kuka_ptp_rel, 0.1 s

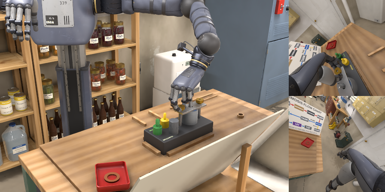R joints 113 21 -87 105 -103 91 -96, 506 -5 1224, 0 0 -100, 100 0 0, 96, tips 15 -12 123, 21 106 124, 4 106 125, -13 107 122, -28 104 102. L joints 81 77 -94 80 123 -55 -62, 516 458 976, 0 1 -100, -63 77 1, 17, tips 17 -31 124, 24 -63 125, 5 -64 125, -10 -42 56, -22 -42 51. Torso joints 761. Base. Camera 1510 294 1445, -92 4 -40, 4 100 0

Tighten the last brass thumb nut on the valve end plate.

L: PTP_REL {A1 -0.34, A2 -4.02, A3 1.28, A4 -6.25, A5 0.55, A6 -8.87, A7 -10.64}
L: GRIP(2.4)
